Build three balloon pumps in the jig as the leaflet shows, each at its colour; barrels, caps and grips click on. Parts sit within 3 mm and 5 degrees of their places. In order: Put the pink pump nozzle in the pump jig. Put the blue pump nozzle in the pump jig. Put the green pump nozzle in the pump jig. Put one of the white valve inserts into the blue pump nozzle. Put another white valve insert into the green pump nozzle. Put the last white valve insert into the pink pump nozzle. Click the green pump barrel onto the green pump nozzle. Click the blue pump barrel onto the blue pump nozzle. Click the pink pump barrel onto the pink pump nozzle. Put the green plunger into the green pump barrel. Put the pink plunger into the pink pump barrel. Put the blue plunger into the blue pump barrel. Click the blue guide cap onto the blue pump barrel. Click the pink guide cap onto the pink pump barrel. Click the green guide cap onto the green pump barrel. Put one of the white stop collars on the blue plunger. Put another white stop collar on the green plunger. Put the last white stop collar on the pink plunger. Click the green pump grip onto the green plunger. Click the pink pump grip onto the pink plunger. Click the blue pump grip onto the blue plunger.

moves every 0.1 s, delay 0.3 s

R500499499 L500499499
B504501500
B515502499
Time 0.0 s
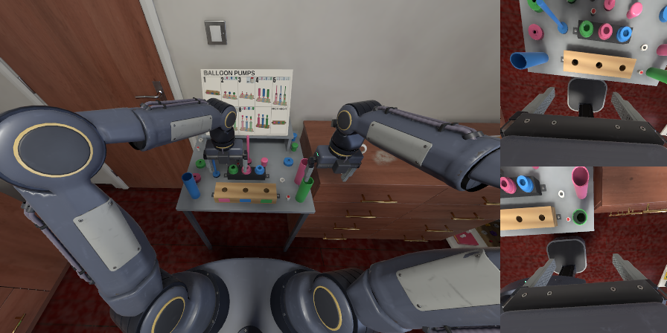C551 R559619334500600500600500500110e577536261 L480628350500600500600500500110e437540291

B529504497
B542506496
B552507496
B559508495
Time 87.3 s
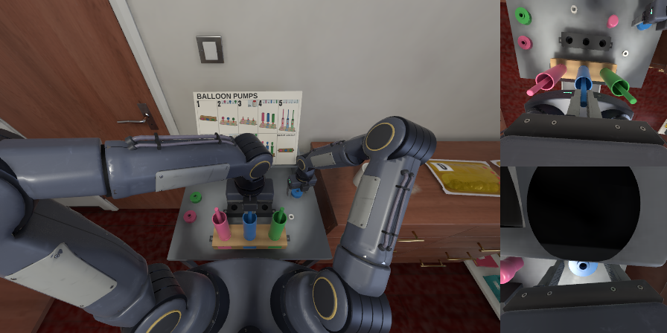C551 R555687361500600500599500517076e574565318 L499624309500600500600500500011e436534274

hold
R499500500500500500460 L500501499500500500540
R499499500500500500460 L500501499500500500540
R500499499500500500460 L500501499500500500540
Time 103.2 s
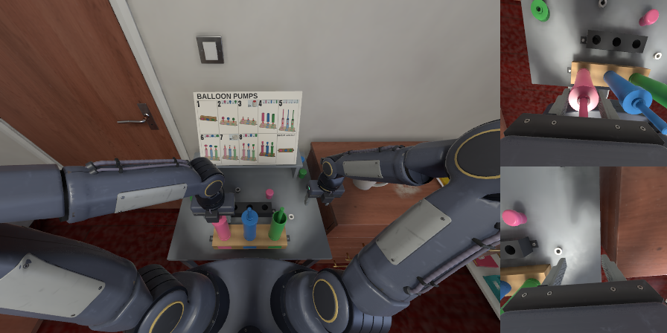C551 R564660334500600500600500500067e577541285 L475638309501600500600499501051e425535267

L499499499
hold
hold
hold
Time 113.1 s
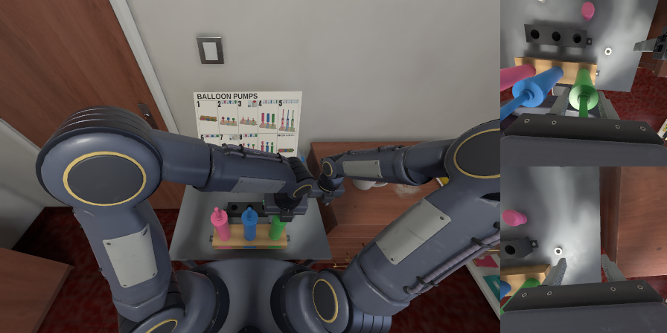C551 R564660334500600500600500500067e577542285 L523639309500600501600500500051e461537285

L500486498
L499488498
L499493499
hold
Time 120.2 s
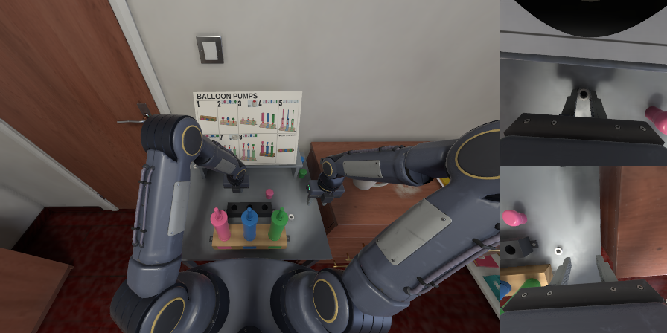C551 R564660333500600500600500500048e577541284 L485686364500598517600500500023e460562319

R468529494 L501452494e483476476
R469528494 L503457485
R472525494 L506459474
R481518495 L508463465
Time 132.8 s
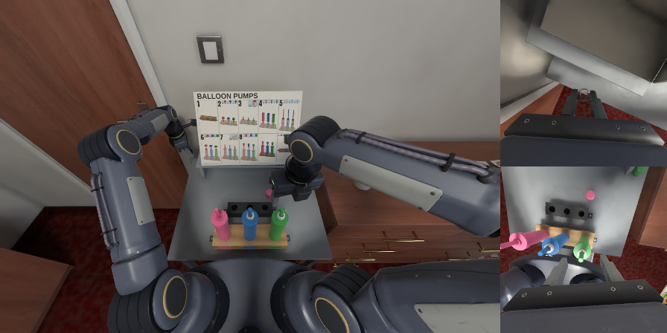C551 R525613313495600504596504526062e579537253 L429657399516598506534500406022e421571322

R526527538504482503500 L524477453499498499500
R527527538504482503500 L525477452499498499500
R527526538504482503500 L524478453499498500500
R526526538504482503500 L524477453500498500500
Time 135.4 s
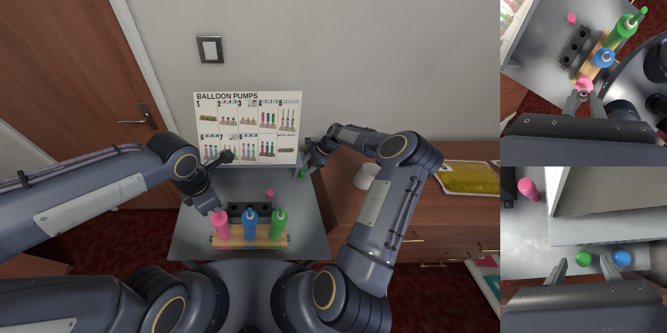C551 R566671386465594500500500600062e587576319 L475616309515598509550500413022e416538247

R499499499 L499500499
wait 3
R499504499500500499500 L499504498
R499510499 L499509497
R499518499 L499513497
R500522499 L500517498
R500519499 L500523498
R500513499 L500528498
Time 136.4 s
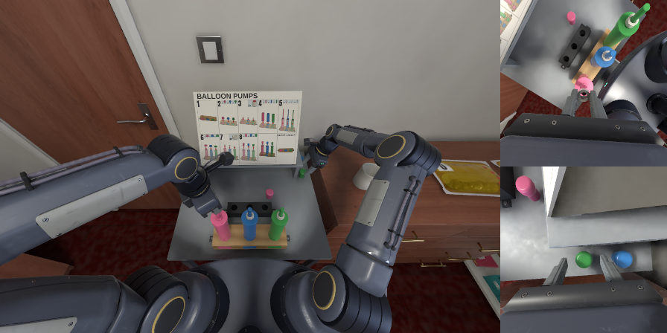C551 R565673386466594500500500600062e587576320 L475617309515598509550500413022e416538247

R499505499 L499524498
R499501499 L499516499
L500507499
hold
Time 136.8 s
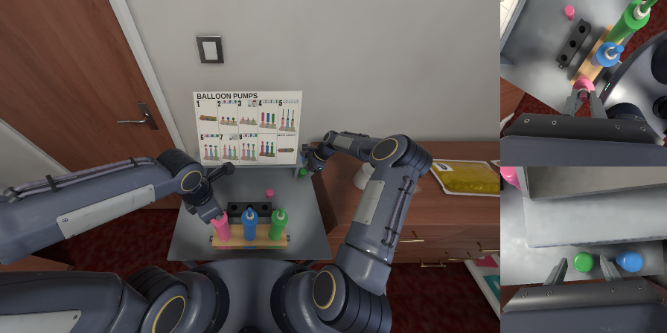C551 R565681386466594500500500600062e588581322 L475627309515599508550500413022e417537251

hold
hold
R500499500500500500460 L499500499500500500540
R500499499500500500460
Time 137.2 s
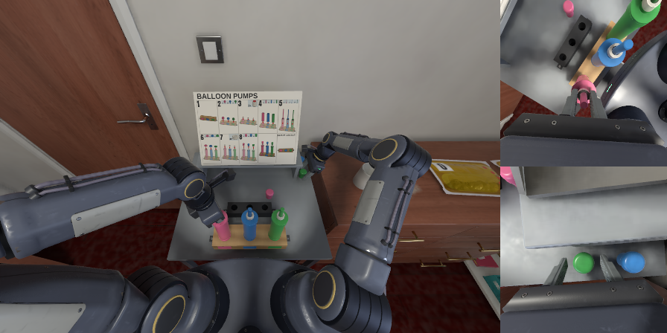C551 R565682386466594500500500600062e588581322 L475631309515598509550500413022e418537253

R500499499500500500460
R500499499500500500460
R499499499500500500460
R499499499
hold
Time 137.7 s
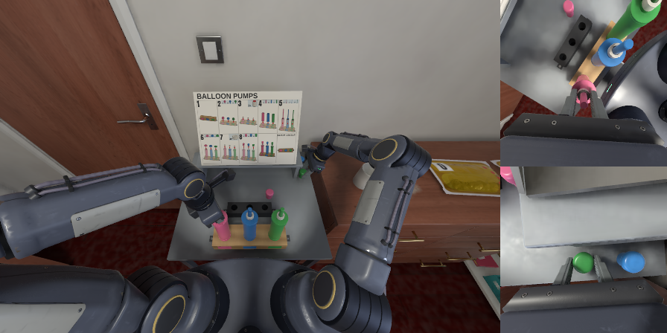C551 R566682386466594500500500600037e588581322 L475631309515598509550500413032e418537253

hold
R500496498 L500496499
R500491497 L500489499
R501484490500502500500 L506484505499498500500
R501479479500504500500 L514483514499495501500
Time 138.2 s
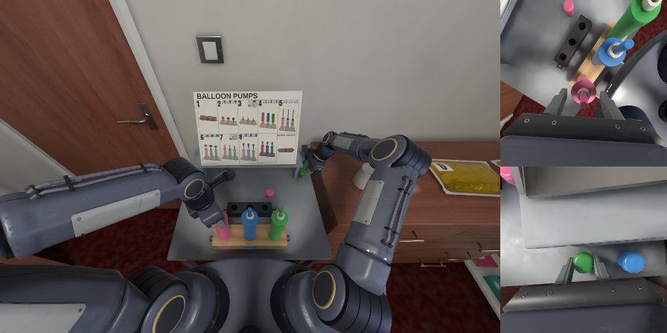C551 R565682386466594500500500600036e588581322 L475631309515598509550500413062e418537253

R501473470500505500500 L523492524498492502500
R500467462500506500500 L531503532498490502500
R497463459500506500500 L536512536497489502500
R494463459500506500500 L537514537498488503500e539503557
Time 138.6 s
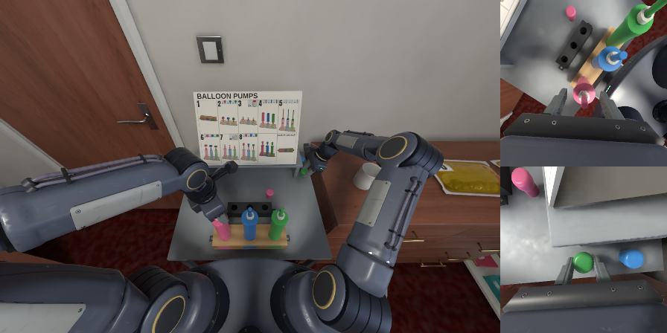C551 R566676382466594501503500600036e589575318 L478626311514599508553499415062e419536255

R491463460499507500500 L537514538498488503500e542507551
R489462460499507500500 L537514538498488503500e543511547
R485461460499507500500 L537517539498488502500
R482462462500506501500 L536520537498488502500
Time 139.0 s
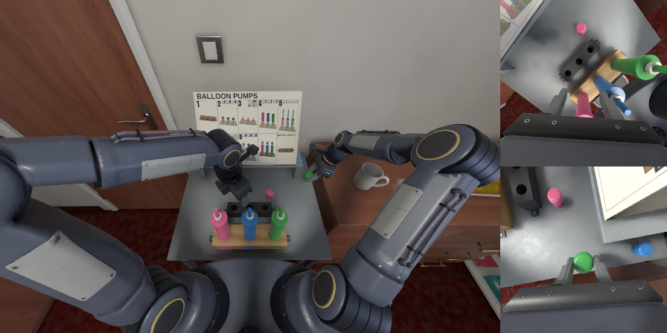C551 R564660364467594505513499599036e588554297 L494630328508600506567499426062e436537283

R479463464500506501500 L533526535498489502500
R476462465499507500500 L531533532499490502500
R474463466499507500500 L525540527499491502500
R472464467499506500500 L520545521499493501500
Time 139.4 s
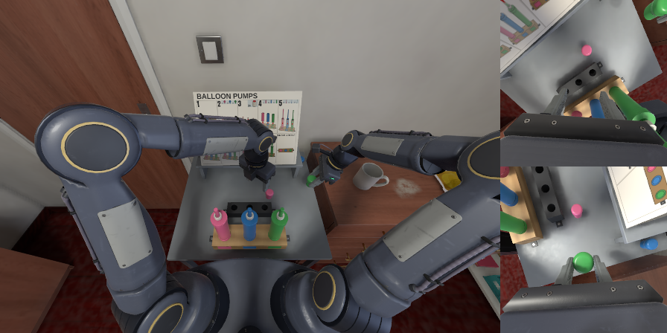C551 R559647350467594508522499598036e585544283 L507637342504600503577499437062e450542297

R470464468500506500500 L514549516500495500500
R469463469500506500500 L508550510500497500500
R469463469500506501500 L503542505
R470464469499506501500 L501529502
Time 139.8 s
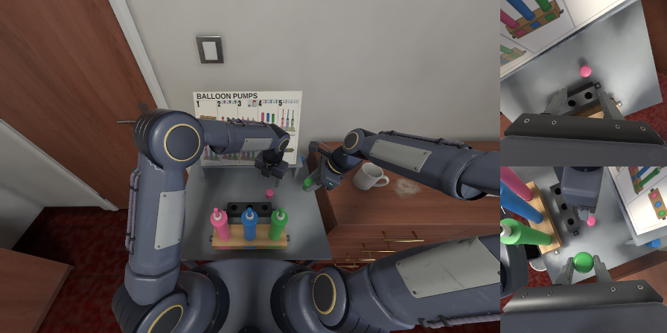C551 R549631336468594511532500595036e579537262 L519653354500600500585500447062e466554311

R470465469499506500500 L500516500
R469465469500506500500
R471474470500506501500
R474491473499506501500
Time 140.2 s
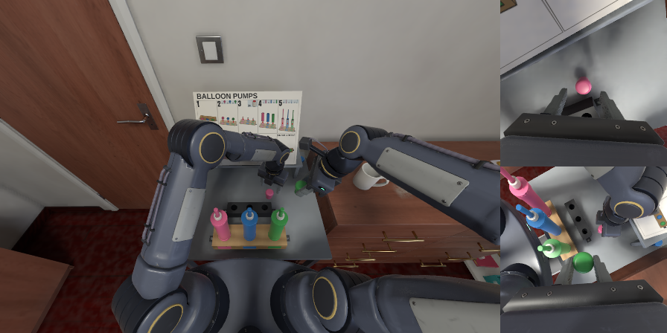C551 R535615322469594515542499591036e576537240 L522671357500600500586500450062e473565318

R481506481499504500500
R489513490
R496511497
hold
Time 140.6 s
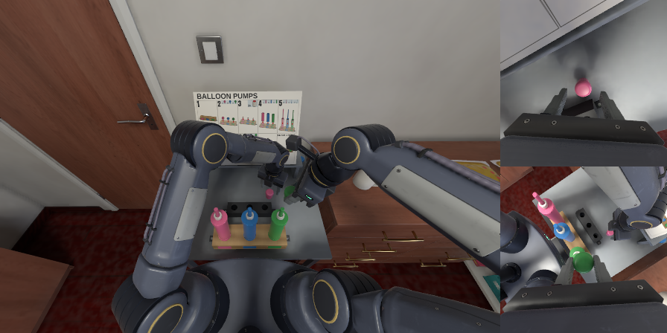C551 R525607312471594517549500587036e576539232 L522672357500600500586500449062e474565318

hold
hold
hold
hold
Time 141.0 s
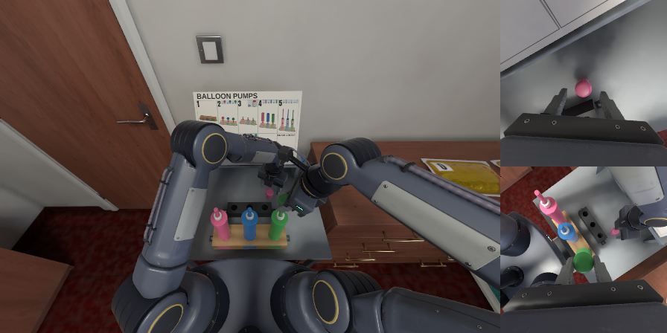C551 R522611309471594517550500587036e576539232 L522672357500600500586500449062e473565318

R499500499
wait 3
R499503497 L499504499
R499507496 L498510499500499500500
R500510496 L498518499
R500512498 L499522500
R499513499 L499520499
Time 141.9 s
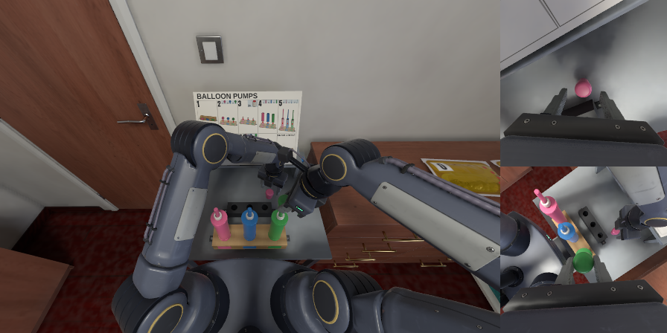C551 R522612309471594517550500587036e576539232 L522673357500600500586500450062e474565318

R498514500 L499514499
R498512499
R498511499
R499510498
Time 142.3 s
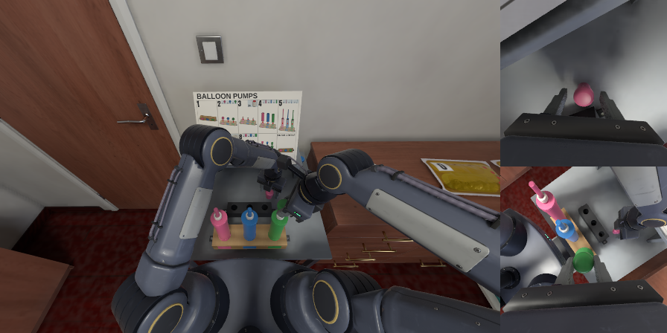C551 R522618308471594517550500587036e576539233 L521682357500600500587500450062e476570321

R500508498 L500500500
R501502498
R501493498
R500477498
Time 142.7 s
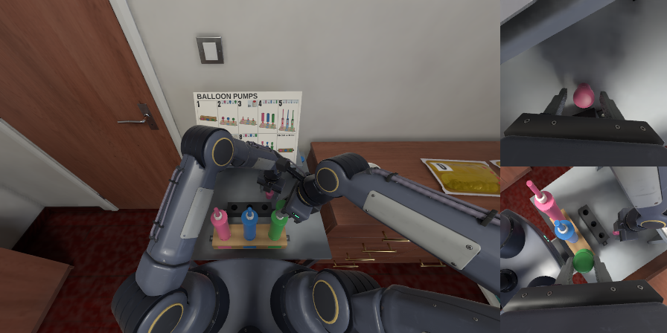C551 R522619309470594518550499586036e577539235 L521683357500600500587500450062e476571322

R499463498
R499465498
R500477499
R500489499
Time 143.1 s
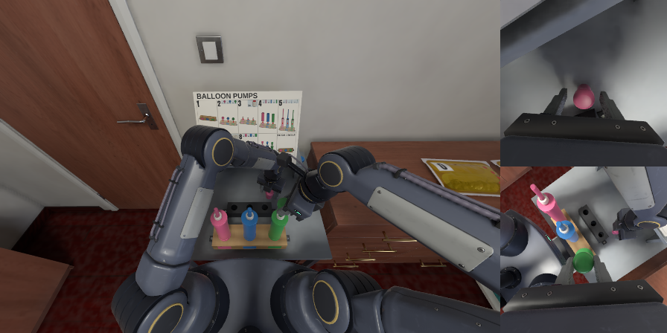C551 R522611308471594517550500586036e577539232 L521683357500600500587500450062e476571321

hold
R499499499
R499499499
hold
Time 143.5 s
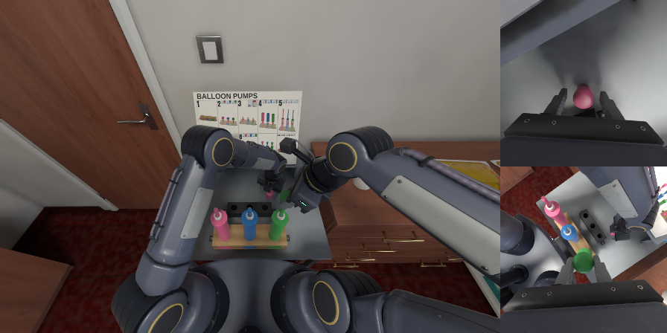C551 R522605308471594517550500587036e577540230 L521683357500600500587500450062e476571321

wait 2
R499507499e497499500
R499515499e497498501
R499525499
R499530499
R500526499
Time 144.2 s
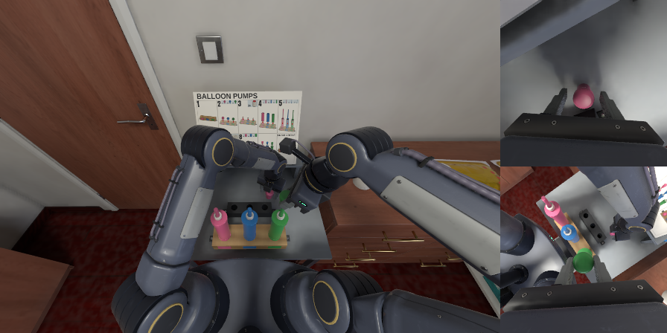C551 R522606308471594517550500587036e576540230 L521683357500600500587500450062e476571321

R500517498
R499508498
hold
hold
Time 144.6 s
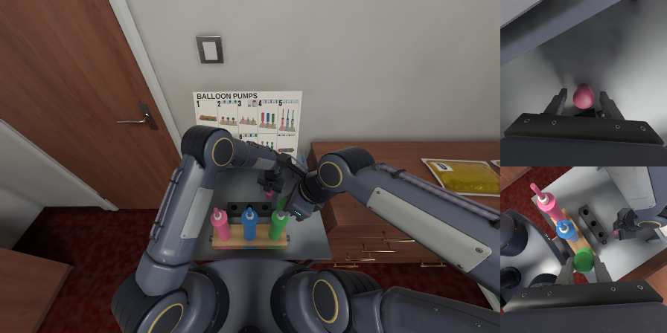C551 R522618308471594517550500587036e576539234 L521683357500600500587500450062e476571321

R500500499500500500526 L499499499501500500460
L499499499501500500460
L499499499500500500460
hold
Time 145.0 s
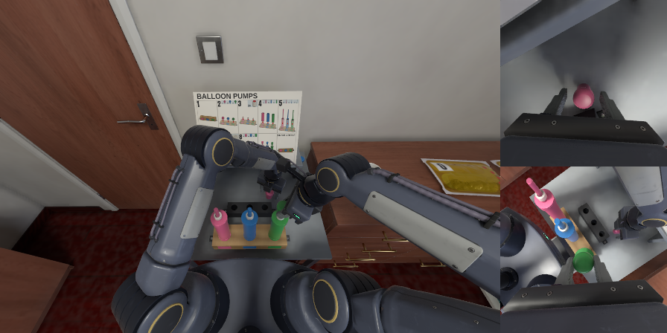C551 R522619308471594517550500587036e576539234 L521683357500600500587500450062e476570321

hold
hold
hold
hold
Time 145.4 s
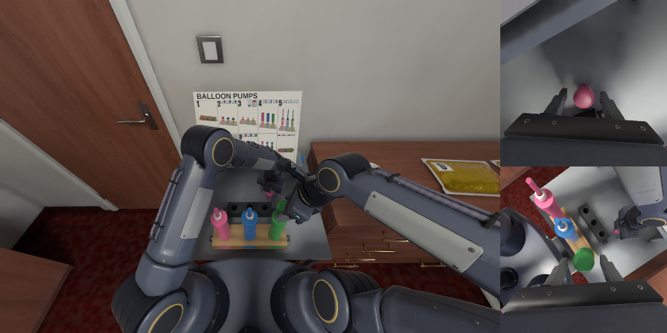C551 R522619308471594517550500587062e576539234 L521683357500600500587500450062e476570321

hold
L500500499500500500460
L500500499500500500463
hold
L499498499
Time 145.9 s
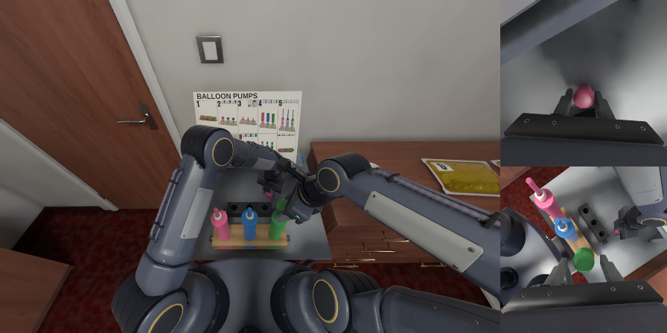C551 R522619308471594517550500587062e576539234 L521683357500600500587500450037e476570321

L499493499
R499498499 L499484499
R499492499 L498469497
R499484501 L495457495
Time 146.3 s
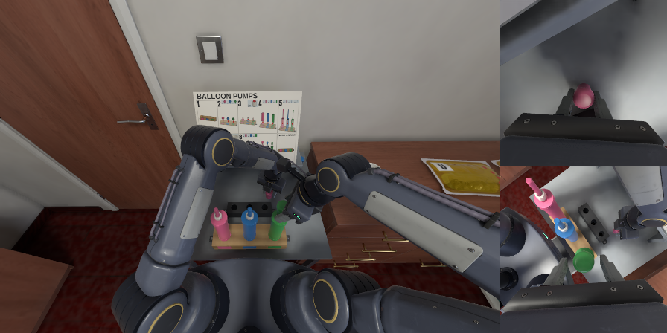C551 R522619308471594517550500587062e576539234 L521682357500600500587500450035e476570321

R502471507 L491450491
R507464516 L487448487
R514476530 L483450482500500500500
R519494542 L478452478
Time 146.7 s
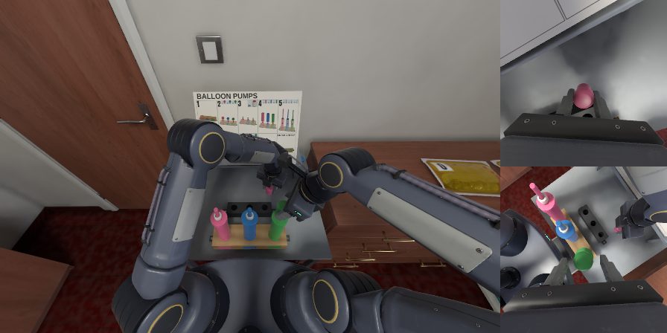C551 R522614309471594517550500587062e576539233 L520668356500600500587500450035e473563317

R522510549 L474456474
R522518548 L472461470
R522522547 L470463468
R522522546 L468465467
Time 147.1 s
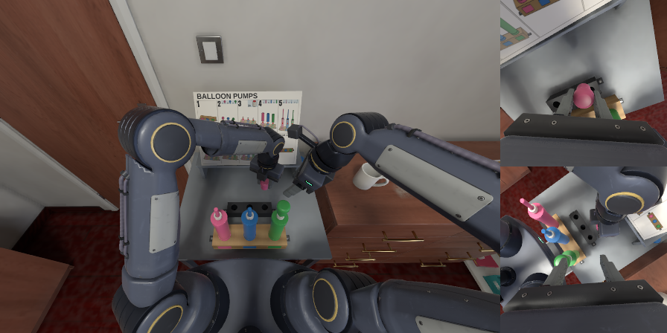C551 R529607323471594517550500587062e576537240 L512648348500600501587500450035e462550307

R522521547 L468466467
R522521547 L468467467
R522522549 L468466466
R522522549 L467466466
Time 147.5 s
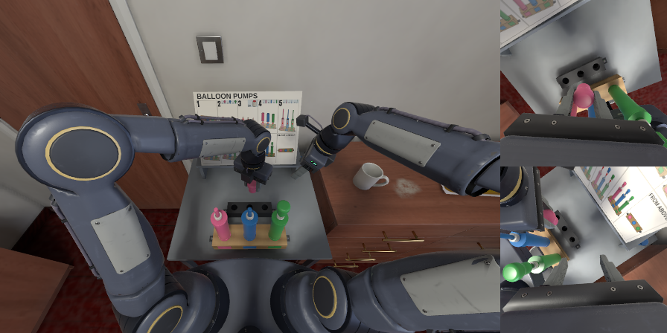C551 R539616343471594516550501587062e578537260 L500632335500600501587500450035e448539292

R522522548 L467466466
R522522548 L468467466
R522521548 L471474469
R523521548 L476483475
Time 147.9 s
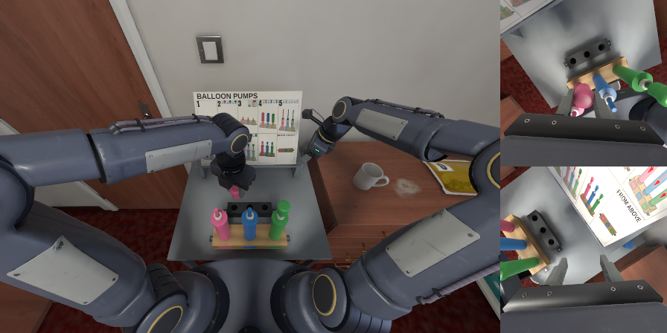C551 R549625364471594516550500587062e581542280 L486619321500600501587500450035e433535274

R523522548 L485497484
R522522548 L494508493
R521524547 L498509497
R519527543501500501500
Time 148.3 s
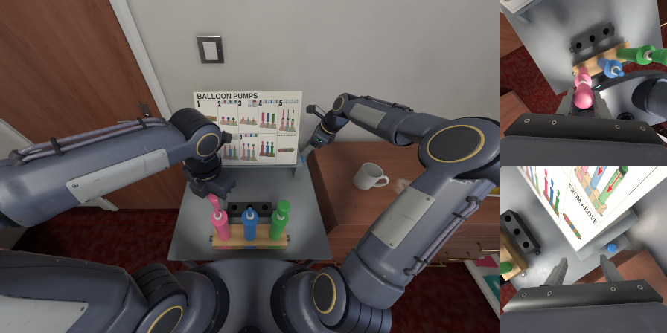C551 R560635387471594516550500587062e584555303 L475610310500600501587500450035e419536256

R514538531
R508548519
R503551508
R501548502
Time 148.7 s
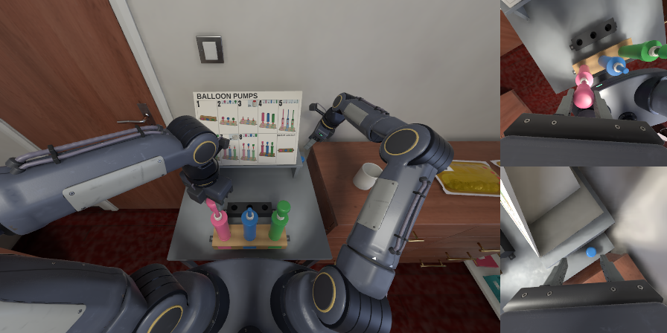C551 R567645403470594517550501587062e584568315 L474612309500600500587500450035e419536256

R500536499
R500524499
R499510499
R500502499
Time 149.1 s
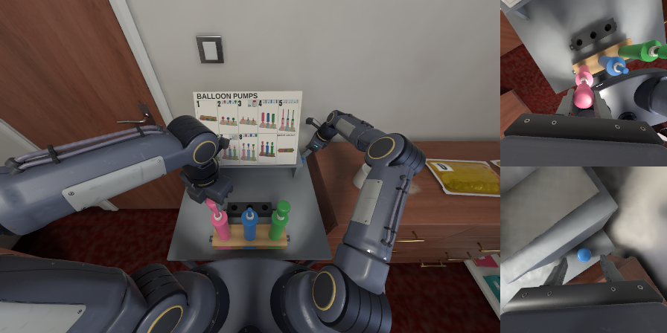C551 R569668406470594517550501587062e586583324 L474612309500600500587500450035e419536255

hold
hold
hold
R499504499 L500504498
R498510499500501499500 L500509497
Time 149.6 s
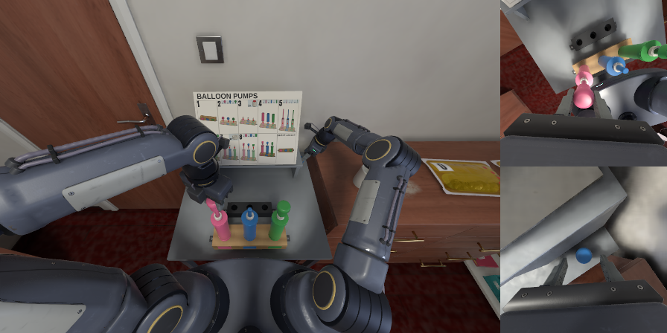C551 R569671406470594517550500587062e586584324 L474612309500600500587500450035e419536256

R497518500 L500512498
R496523501 L499513499
R497521501 L499514499
R497515500 L500515498
R499505500 L500513499
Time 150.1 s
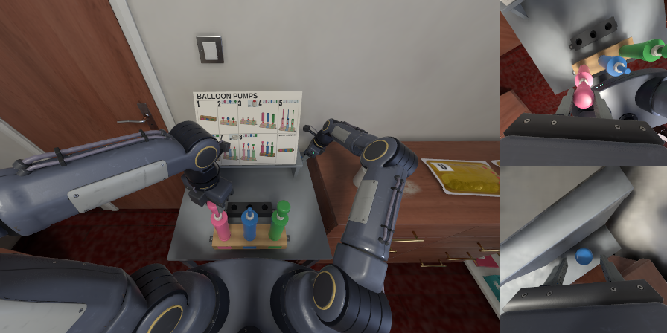C551 R568676407471594517551500586062e585588326 L475616309500600500587500450035e420536257

R499501500 L499513498
L498513498
L497512498
L497505498
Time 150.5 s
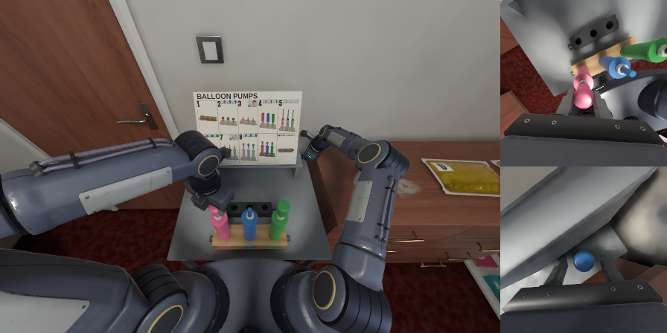C551 R567682407471594517551500586062e585590327 L475620309500600501587500450035e420536258

L498497498
R500498499 L498481498
L499464498
L499455498
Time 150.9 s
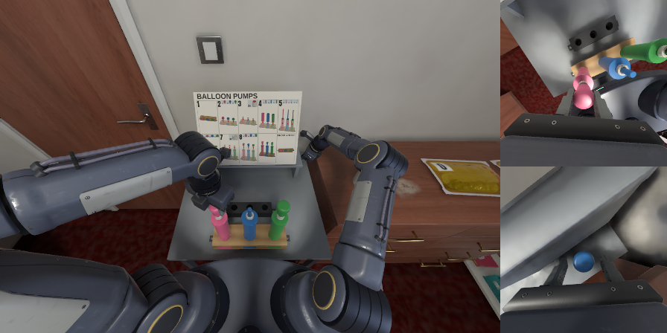C551 R567682407471594517551500586062e585591328 L475620309501600501587500450035e420536257

L500456499
L500466499
L500478499
L499490499
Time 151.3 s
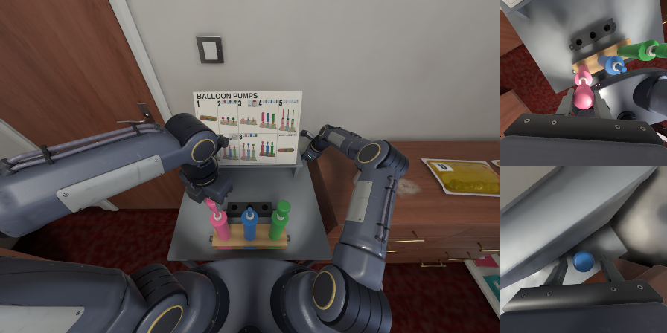C551 R567682407471594517551500586062e585590327 L475608308500600500587500450035e418536254

hold
hold
hold
L500506499
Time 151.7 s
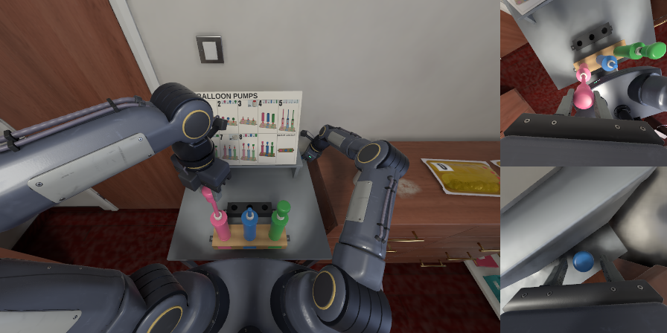C551 R567682407471594517551500586062e585590327 L475598309500600500587500450035e418537254

L500514499
L500527499
L499536499
L499538499
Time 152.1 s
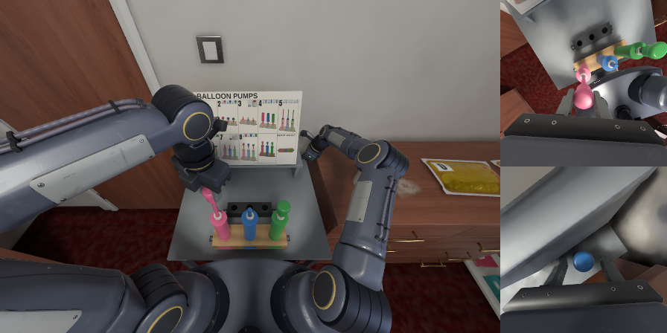C551 R567682407471594517551500586062e585590327 L475601309500600500587500450035e418537254

L499535499
L499525498
L499516498
L500507499
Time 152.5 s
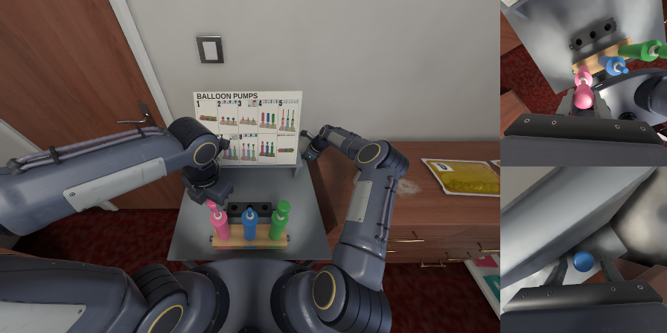C551 R567682407471594517551500586062e585590327 L475614309500600500587500450035e419536256

L500502499
hold
hold
R499499499500500500460 L499501499500500500535
